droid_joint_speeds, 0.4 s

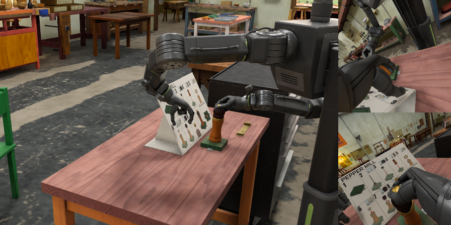R joints 8 18 -63 115 -36 -47 129, 402 106 177, 34 86 -38, 93 -36 1, 0, tips 15 29 102, 15 39 101, 5 39 52, -8 37 48, -18 35 43. L joints 89 66 -122 92 137 -66 -109, 384 300 152, -10 -8 -99, 38 92 -11, 50, tips 12 -8 105, 20 -70 105, 5 -71 105, -8 -34 56, -18 -33 51. Torso joints 874. Base. Camera -707 1139 690, 77 -54 -34, -57 -82 4

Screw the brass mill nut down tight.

[-0.06, -0.09, 0.00, -0.02, -0.16, -0.15, 0.07, 1.00, 0.000, 0.000, 0.000, 0.000, 0.000, 0.000, 0.000, 0.000, 0.000, 0.000, 0.000, 0.000, 0.000, 0.000, 0.000, 0.00, 0.00, 0.00, 0.00, 0.00, 0.00, 0.01, 0.38, 0.000, 0.000, 0.000, 0.000, 0.000, 0.000, 0.000, 0.000, 0.000, 0.000, 0.000, 0.000, 0.000, 0.000, 0.000, -0.001, 0.000, 0.000, 0.000]
